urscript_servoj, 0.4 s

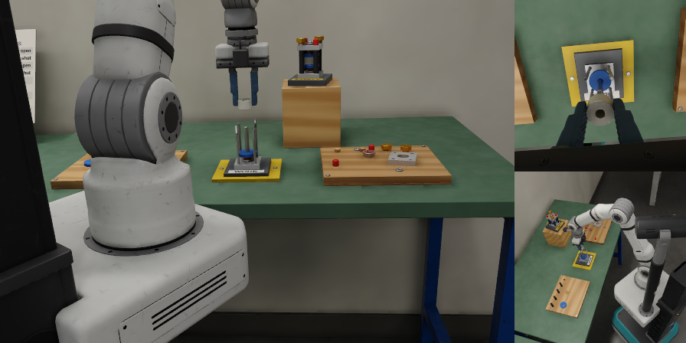R joints -23 21 110 0 49 -12, 505 186 169, 0 0 -100, 56 -83 0, 30. Torso joints 522. Base. Camera -334 -542 383, 72 61 -33, 63 -78 -4
servoj([-0.3953, 0.3581, 1.9197, 0.0036, 0.8609, -0.2045])
rq_move(184)
set_torso([0.522])
set_base([0.000, 0.000, 0.0000])

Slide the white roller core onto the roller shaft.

servoj([-0.3958, 0.3875, 1.9374, 0.0037, 0.8140, -0.2038])
rq_move(254)
set_base([0.000, 0.000, 0.0001])
